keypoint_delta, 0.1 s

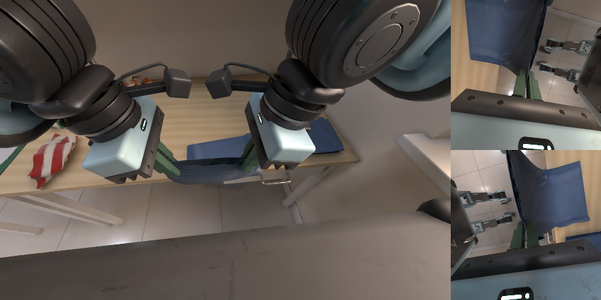R 40 241 144, -26 97 -3, -11 0 99, 6. L -95 239 131, 25 97 2, 10 0 -100, 5. Base. Head -6 54. Camera 1301, 0 81 58, 100 0 0

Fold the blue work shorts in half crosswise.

R499489507500500496499500505 L498490506500500505501500495 B500500500
